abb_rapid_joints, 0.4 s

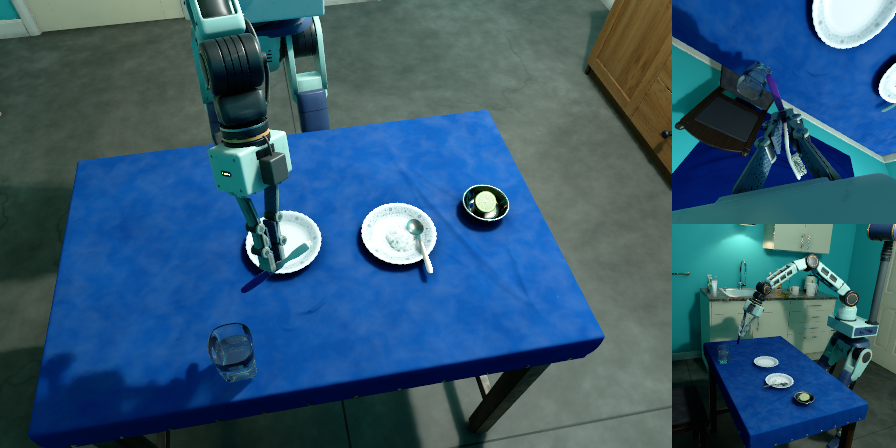R joints 18 51 26 74 151 -34 149, 760 -20 973, 44 3 -90, -66 69 -30, 10. Torso joints 395. Camera 1176 15 1609, -58 9 -81, 17 99 -1
MoveAbsJ [18.1,51.3,26.4,73.9,150.7,-33.9,148.8], vmax, fine, tool0;
g_MoveTo 10.0;
Set_torso [394.9];

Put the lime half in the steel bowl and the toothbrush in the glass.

MoveAbsJ [23.7,61.6,34.8,55.6,152.0,-39.9,162.9], vmax, fine, tool0;
g_MoveTo 0.0;
Set_torso [393.8];
